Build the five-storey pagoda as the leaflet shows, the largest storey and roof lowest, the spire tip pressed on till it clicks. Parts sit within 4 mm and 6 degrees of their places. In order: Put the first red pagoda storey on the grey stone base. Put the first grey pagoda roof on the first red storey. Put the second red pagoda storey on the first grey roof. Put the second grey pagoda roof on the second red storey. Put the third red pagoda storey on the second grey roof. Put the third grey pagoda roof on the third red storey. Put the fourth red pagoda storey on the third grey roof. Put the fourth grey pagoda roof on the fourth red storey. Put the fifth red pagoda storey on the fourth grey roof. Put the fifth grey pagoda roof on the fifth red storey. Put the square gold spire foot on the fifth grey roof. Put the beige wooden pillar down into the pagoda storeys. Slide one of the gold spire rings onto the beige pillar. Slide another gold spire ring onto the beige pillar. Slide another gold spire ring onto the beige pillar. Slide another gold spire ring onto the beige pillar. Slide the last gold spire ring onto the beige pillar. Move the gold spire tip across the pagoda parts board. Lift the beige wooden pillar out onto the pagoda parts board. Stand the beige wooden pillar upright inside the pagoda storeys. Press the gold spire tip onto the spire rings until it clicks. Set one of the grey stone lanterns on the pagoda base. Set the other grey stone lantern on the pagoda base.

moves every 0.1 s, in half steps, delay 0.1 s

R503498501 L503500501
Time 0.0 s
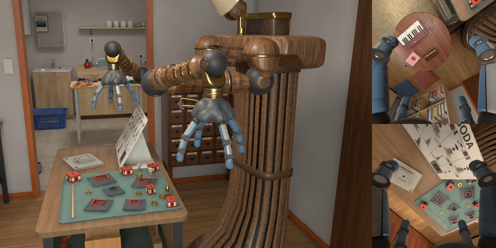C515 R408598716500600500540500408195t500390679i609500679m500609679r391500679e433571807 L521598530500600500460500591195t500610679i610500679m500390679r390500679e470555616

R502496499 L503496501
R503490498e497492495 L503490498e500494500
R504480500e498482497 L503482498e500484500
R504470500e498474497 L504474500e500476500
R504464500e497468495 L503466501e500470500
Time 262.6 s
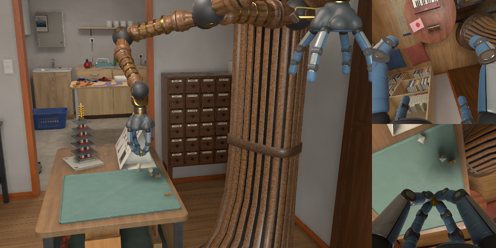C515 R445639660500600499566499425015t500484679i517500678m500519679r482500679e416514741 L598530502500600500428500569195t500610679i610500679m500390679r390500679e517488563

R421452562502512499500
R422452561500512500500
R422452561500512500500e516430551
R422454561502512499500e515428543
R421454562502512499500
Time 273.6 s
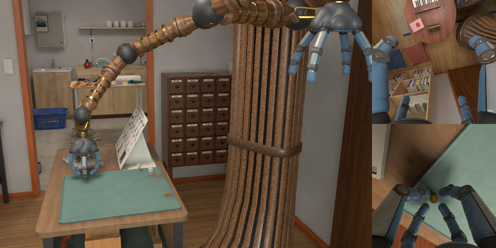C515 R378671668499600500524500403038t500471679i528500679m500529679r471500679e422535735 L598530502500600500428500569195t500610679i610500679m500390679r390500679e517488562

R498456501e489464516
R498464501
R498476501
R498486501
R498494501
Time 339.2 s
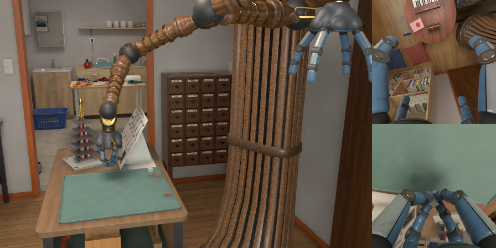C515 R404660672493597524407485533010t500485678i515500679m500515678r485500679e424536742 L598530502500600500428500569195t500610679i610500679m500390679r390500679e517488562

R397508482499508503500e491504456
R397508494497512502500e492502460
R396508511497518502500e495502470
R400510529497522502500e501510478
R418510549495528503500e503506501
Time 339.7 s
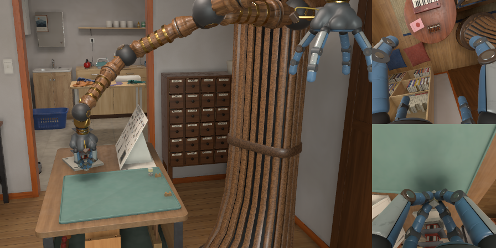C515 R376662670496597524412485544010t500485678i515500679m500515678r485499679e422537730 L598530502500600500428500569195t500610679i610500679m500390679r390500679e517488562

R433510570496532505500
R448508582496532505500
R461508581495532503500
R469508574497530502500e507502531
R474512564498524501500e506500520
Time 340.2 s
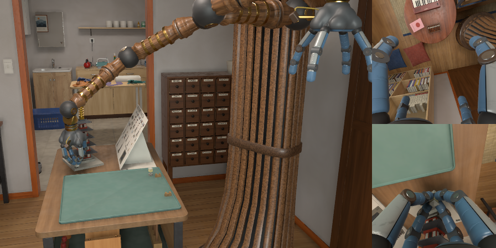C515 R361664689501598521429486569010t500485678i515500679m500515678r485499679e424540734 L598530502500600500428500569195t500610679i610500679m500390679r390500679e517488562

R477514550498518501500
R483518537498514501500
R489516524499510503500
R493516511
R496512505
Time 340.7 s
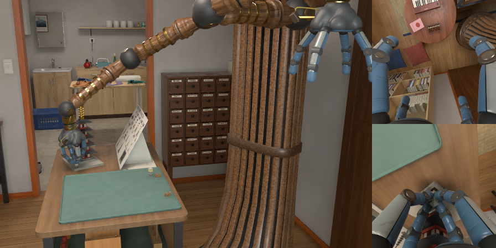C515 R357667700503598519440486579010t500485678i515500679m500515678r485499679e426542736 L598530502500600500428500569195t500610679i610500679m500390679r390500679e517488562

hold
hold
R497504499501500497500
R499508498
R499514498
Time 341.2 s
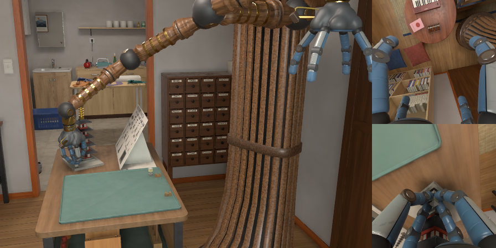C515 R357668700503598519440487579010t500485678i515500679m500515678r485499679e426543735 L598530502500600500428500569195t500610679i610500679m500390679r390500679e517488562

R497518499
R497518499
R498516501
hold
hold
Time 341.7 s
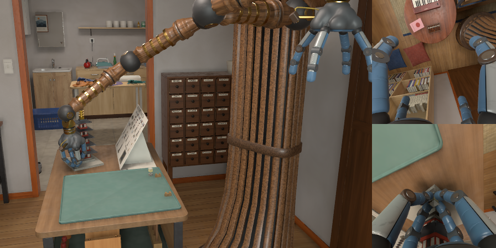C515 R357672700504598519440487579010t500485678i515500679m500515678r485499679e427545732 L598530502500600500428500569195t500610679i610500679m500390679r390500679e517488562

hold
Rt500505497i489500494m500492496r509499495
Rt500502499i496500498m500497498r503500498
Rt500499500i501500500m500501500r499500500
Rt500499500i501500500m500501500r499500500
Rt500498500i502500500m500502500r498500500
Rt500498500i502500500m500502500r498500500
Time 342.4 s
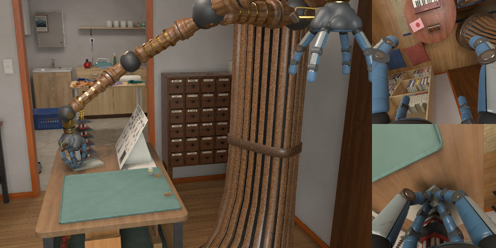C515 R357672700503598519440486579014t500483679i517500679m500517679r483500679e427545732 L598530502500600500428500569195t500610679i610500679m500390679r390500679e517488562

Rt500495500i507500500m500506500r494500500
Rt500491500i510500500m500509500r491500500
hold
hold
hold
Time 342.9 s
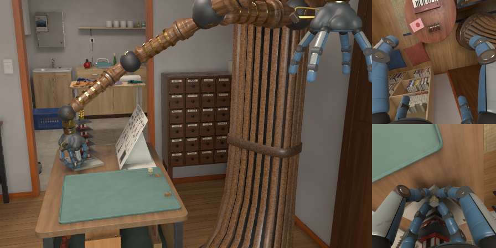C515 R357672700503598519440486579032t500474679i526500679m500525679r475500679e427545732 L598530502500600500428500569195t500610679i610500679m500390679r390500679e517488562

hold
hold
R498490501
R498472501
R497450502e487464536
R497436499499500498500e486454542
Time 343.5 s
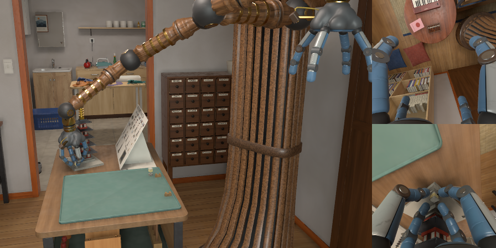C515 R357667700503598520440486579033t500473679i527500679m500526679r473500679e426543735 L598530502500600500428500569195t500610679i610500679m500390679r390500679e517488562

R501434494e489456540
R508442486499500498500e493464535
R519456467494500499500e495474527
R534470448493500500500
R548484444493502500500
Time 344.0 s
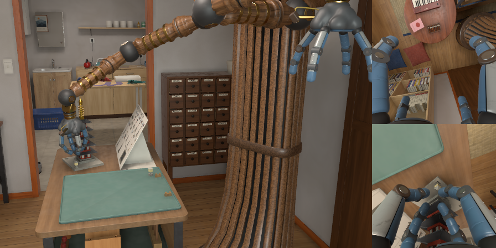C515 R360651694503599517440488579033t500473679i527500679m500526679r473500679e424533745 L598530502500600500428500569195t500610679i610500679m500390679r390500679e517488562

R562496449493502500500e510502524
R582504461493500500500e516504537
R597508470493500500500e523510544
R606512481492500498500e528514549
R607514487492500498500e531516546
